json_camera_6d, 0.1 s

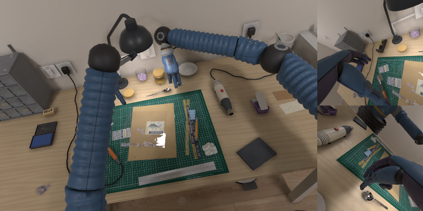R 91 -120 1068, 20 61 76, 12 76 -64, 16, tips 15 26 144, 24 58 142, 6 58 142, -9 32 70. L -177 -39 777, 16 62 76, 77 40 -49, 116, tips 15 27 139, 23 -111 142, 6 -111 142, -11 -112 137. Camera 1574, -16 -62 -77
{"right": {"position": [0.091, -0.120, 1.068], "rotation": [0.972, -0.221, -0.080, 0.120, 0.757, -0.642], "gripper": 0.016, "thumb": [0.015, 0.026, 0.144], "index": [0.024, 0.058, 0.142], "middle": [0.006, 0.058, 0.142], "ring": [-0.009, 0.032, 0.070]}, "left": {"position": [-0.177, -0.039, 0.777], "rotation": [0.612, -0.672, 0.418, 0.774, 0.400, -0.491], "gripper": 0.116, "thumb": [0.015, 0.027, 0.139], "index": [0.023, -0.111, 0.142], "middle": [0.006, -0.111, 0.142], "ring": [-0.011, -0.112, 0.137]}}

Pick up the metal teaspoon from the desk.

{"right": {"position": [0.049, -0.108, 1.077], "rotation": [0.956, -0.292, -0.030, 0.205, 0.738, -0.643], "gripper": 0.016, "thumb": [0.015, 0.025, 0.144], "index": [0.024, 0.058, 0.142], "middle": [0.006, 0.058, 0.142], "ring": [-0.008, 0.032, 0.071]}, "left": {"position": [-0.177, -0.039, 0.776], "rotation": [0.611, -0.673, 0.417, 0.774, 0.400, -0.490], "gripper": 0.116, "thumb": [0.015, 0.027, 0.139], "index": [0.023, -0.111, 0.142], "middle": [0.006, -0.111, 0.142], "ring": [-0.011, -0.111, 0.137]}}
